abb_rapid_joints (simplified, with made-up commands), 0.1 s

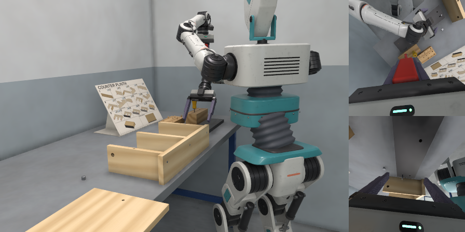R joints 71 -5 -80 73 -75 75 -63, 313 209 87, -47 47 -75, -71 -70 1, 124. L joints 120 6 -95 48 -66 109 60, 535 72 356, 0 0 -100, -28 96 0, 42. Torso joints 314. Base. Camera -1020 762 420, 93 -30 -21, -31 -95 -3
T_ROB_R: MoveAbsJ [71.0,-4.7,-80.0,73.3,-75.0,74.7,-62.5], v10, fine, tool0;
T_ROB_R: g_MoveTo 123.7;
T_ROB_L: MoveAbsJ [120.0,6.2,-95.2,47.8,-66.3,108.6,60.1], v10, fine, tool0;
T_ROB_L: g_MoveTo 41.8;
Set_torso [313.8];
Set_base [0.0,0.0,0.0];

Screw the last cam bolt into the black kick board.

T_ROB_R: MoveAbsJ [71.1,-4.6,-80.1,73.6,-75.1,74.5,-62.4], v20, fine, tool0;
T_ROB_L: MoveAbsJ [116.7,7.0,-94.6,54.6,-67.4,103.9,56.4], v300, fine, tool0;
T_ROB_L: g_MoveTo 31.8;
Set_base [0.0,0.1,0.0];
